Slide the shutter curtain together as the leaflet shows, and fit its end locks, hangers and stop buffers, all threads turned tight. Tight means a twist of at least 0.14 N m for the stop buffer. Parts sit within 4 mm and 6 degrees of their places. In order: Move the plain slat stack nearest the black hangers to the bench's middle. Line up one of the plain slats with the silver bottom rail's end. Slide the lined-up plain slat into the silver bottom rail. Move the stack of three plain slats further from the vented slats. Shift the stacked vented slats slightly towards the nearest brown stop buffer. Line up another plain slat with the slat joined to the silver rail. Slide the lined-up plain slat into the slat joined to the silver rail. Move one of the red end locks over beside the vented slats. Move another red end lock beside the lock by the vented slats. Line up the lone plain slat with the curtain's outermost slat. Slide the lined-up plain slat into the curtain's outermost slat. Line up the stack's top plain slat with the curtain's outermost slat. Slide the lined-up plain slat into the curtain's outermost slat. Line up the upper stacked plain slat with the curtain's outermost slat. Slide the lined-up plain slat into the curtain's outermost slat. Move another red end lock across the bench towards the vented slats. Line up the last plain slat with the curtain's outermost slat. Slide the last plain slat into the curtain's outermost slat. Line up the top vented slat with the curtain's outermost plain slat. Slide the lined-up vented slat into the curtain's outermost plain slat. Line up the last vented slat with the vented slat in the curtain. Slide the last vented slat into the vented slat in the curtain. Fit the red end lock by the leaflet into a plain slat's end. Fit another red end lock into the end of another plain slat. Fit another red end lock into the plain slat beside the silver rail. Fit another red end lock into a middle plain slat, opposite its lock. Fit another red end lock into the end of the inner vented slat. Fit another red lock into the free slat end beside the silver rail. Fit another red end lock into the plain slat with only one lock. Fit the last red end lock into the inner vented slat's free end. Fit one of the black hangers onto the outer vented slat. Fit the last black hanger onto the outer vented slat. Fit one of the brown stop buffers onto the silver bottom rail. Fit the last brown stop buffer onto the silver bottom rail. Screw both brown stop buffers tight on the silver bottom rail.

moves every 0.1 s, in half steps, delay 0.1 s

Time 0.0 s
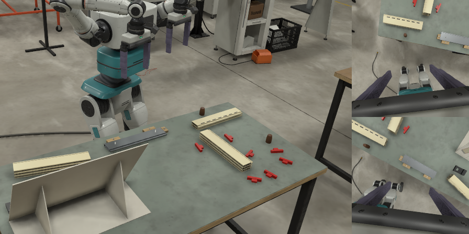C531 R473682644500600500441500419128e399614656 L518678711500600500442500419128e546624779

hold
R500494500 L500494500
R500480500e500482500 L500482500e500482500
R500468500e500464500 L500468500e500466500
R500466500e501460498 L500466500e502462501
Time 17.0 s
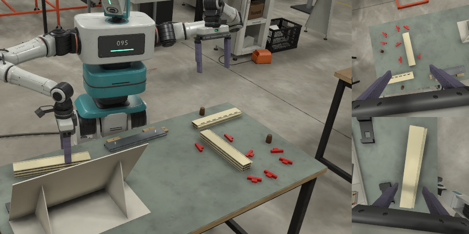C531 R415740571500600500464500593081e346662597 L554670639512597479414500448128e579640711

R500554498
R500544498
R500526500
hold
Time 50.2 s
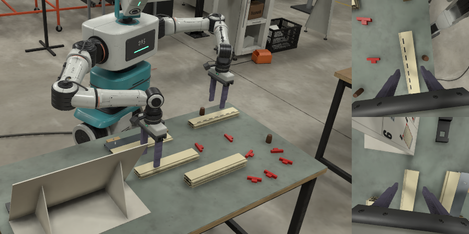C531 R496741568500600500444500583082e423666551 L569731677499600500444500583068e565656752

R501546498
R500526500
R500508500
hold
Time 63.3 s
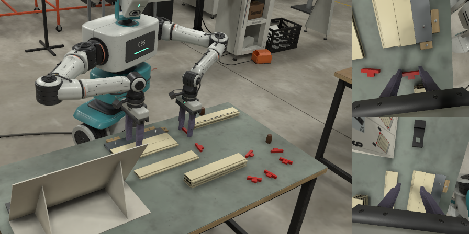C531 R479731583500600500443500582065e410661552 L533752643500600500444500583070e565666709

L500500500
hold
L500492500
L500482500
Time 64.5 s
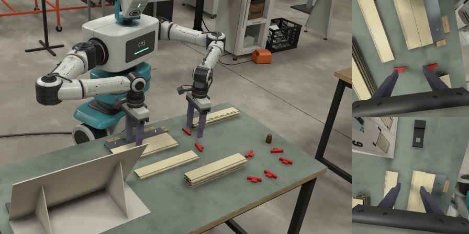C531 R479731583500600500443500582065e410661552 L541737621499600500458499591081e560661695

L516522459499508497500
L508514484
hold
hold
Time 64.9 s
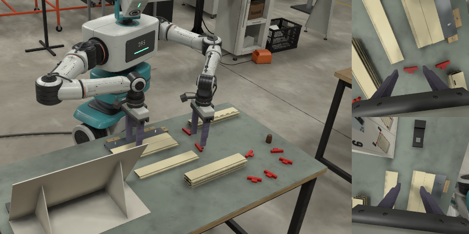C531 R479731583500600500443500582065e410661552 L544740613500600501462499593081e555663687

hold
L501526498
L500550500498500499500
L497556501
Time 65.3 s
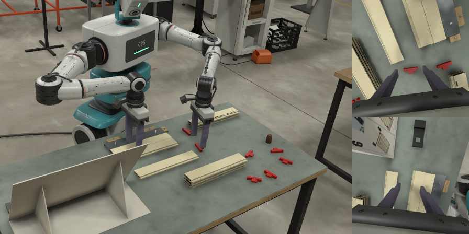C531 R479731583500600500443500582065e410661552 L544746613500600500462500593081e555666687

L500546500
L500528500
hold
hold
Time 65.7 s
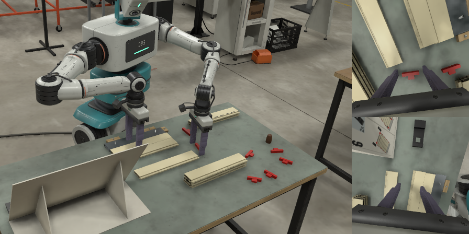C531 R479731583500600500443500582065e410661552 L544752613500600500463500593081e555669686

hold
L501500498500500500469
hold
L500500500
hold
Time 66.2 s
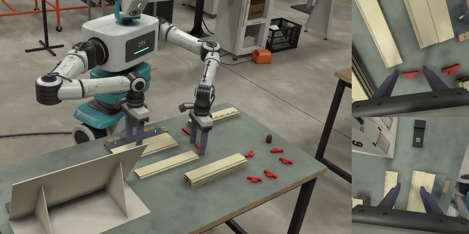C531 R479731583500600500443500582065e410661552 L544752613500600500463500593076e555669686

hold
hold
L499478502
L498440504500500500494e508462506
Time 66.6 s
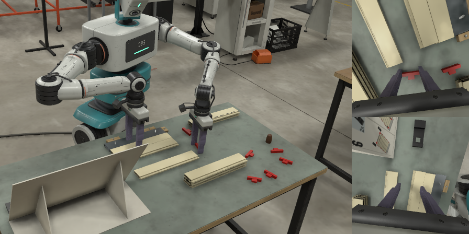C531 R479731583500600500443500582065e410661552 L544750613500600500462500593056e555669687

L483424525500496500500e518450522
L460438563502492501500e528456547
L442464594502488501500
L432486611501486503500
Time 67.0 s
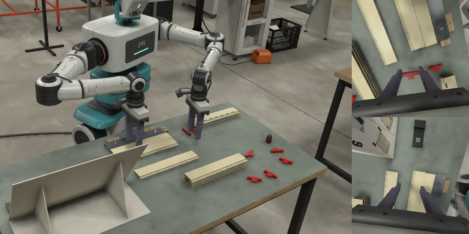C531 R479731583500600500443500582065e410662552 L539738622501600499459501591055e559661692

L427498616501484503500
L426502618504484502500
L433510609504486502500e515498550
L441526593504488502500e510504534
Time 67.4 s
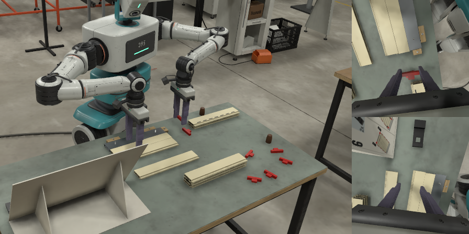C531 R479731583500600500443500582065e410661552 L522738650501600499448502585055e566658710

L456542566502490501500
L479552534
L492552512
L499548502
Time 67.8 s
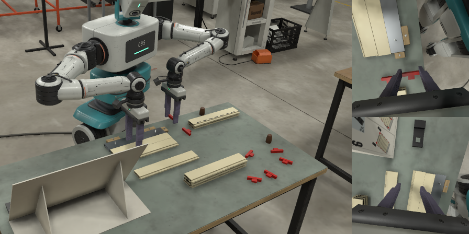C531 R479731583500600500443500582065e410661552 L516748659501600500444501583055e566664712

L500534500
hold
L500502500
hold
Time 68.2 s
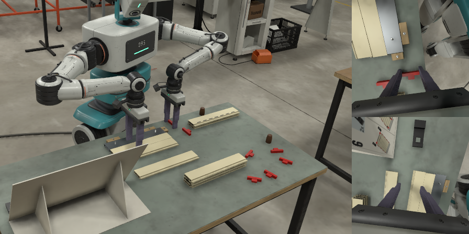C531 R479731583500600500443500582065e410661552 L516752659501600499444501583055e566666712

hold
R523508480500500500517 L500500500502500501512
R547518459 L500498500
R563526444 L501488498
R570528439500502500500 L500474500
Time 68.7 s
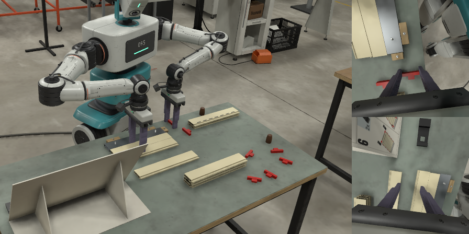C531 R485733578500600500443500582082e416663552 L516752659500600500444500583065e566666712

R555532451 L500444500
R535532470 L500420500
R514520485 L500416500
L499430502500500500500
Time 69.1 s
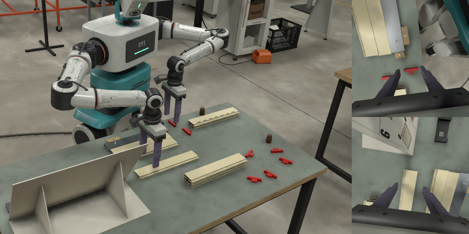C531 R496740569500600500444499583082e423665551 L516738659500600500444500583067e567658713

L499458502
hold
hold
hold
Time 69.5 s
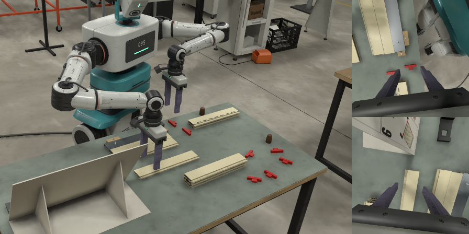C531 R496740568500600500443500583082e423665551 L516731659500600500444501583067e566655714

R502524501
R502548501
R502554501
R500546500
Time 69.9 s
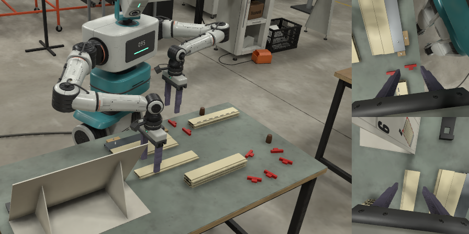C531 R496747568500600500443500583082e424668551 L516731659500600500444500583067e566655714

R500526500e504500500
R500508500500500500500e504496500
hold
hold
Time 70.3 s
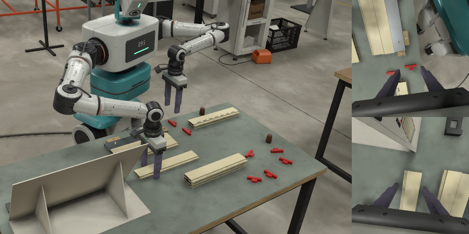C531 R496752568500600500443500582082e425668551 L516731659500600500444500583067e566655714

R500500500500500500462
hold
hold
hold
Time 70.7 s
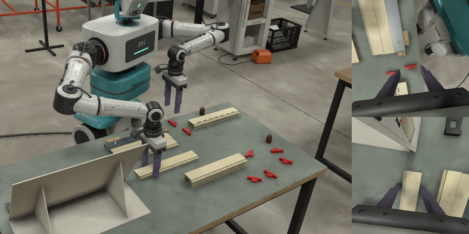C531 R496752568500600500443500582055e425668551 L516731659500600500444500583067e566655714

hold
hold
R500492500
R502460501
R511428510
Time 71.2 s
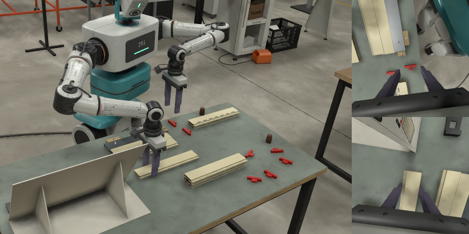C531 R496748568500600500443500582055e424667551 L516731659500600500444500583067e566655714

R535430542
R562450573
R581476594e609490514
R588492602
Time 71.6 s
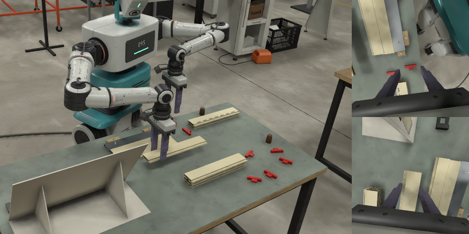C531 R508737582499600500444500583055e440664553 L516731659500600500444500583067e566655714

R589498604
R589500604
R589500604
R588502602
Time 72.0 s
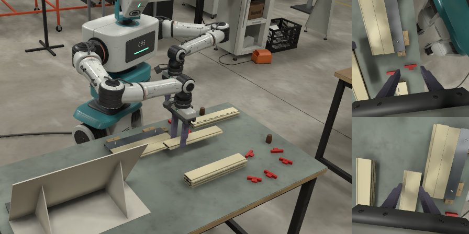C531 R527737605499600500444500583055e466665563 L516731659500600500444500583067e566655714

R580514591
R566528575
R540540545
R516544517
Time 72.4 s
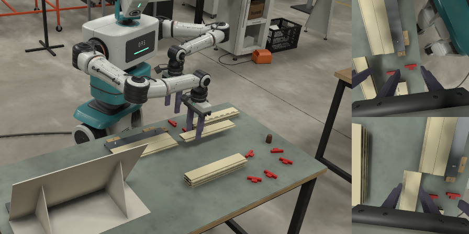C531 R540741621499600500443500582055e480667575 L516731659500600500444500583067e566655714

R504530502
hold
L500500500
hold
R500502500
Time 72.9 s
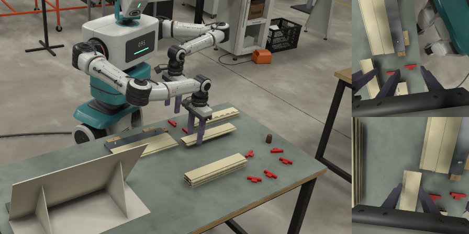C531 R541746622500600500443500582055e481670577 L516731659500600500444500583067e566655714

R500514500
R502524501501502498500
R500526500
R496522498
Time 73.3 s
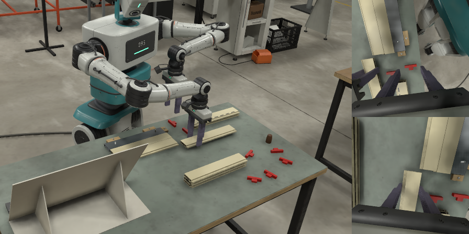C531 R541750622500600500444500583055e481673577 L516731659500600500444500583067e566655714

R492512494
R485504490
R477502484
R469502478
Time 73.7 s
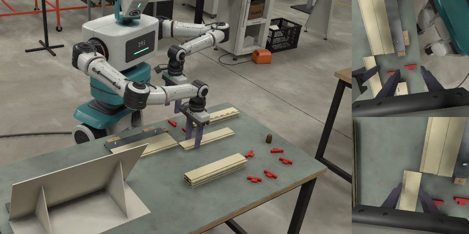C531 R538752620500600500444500583055e479673575 L516731659500600500444500583067e566655714

R465502476
R467502477
R478502485
hold
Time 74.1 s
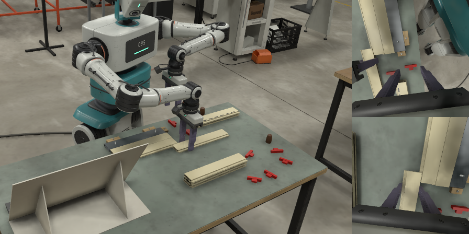C531 R532752615500600500444500583055e473673569 L516731659500600500444500583067e566655714

hold
hold
R500502500500500500510
hold
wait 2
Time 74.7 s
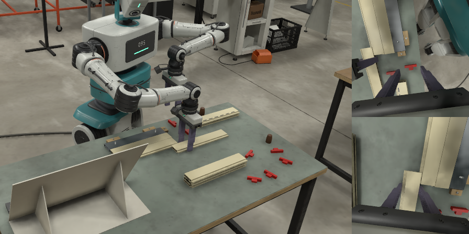C531 R532752615500600500444500583065e473673569 L516731659500600500444500583067e566655714

hold
hold
R500492500
R500480500
R507478490
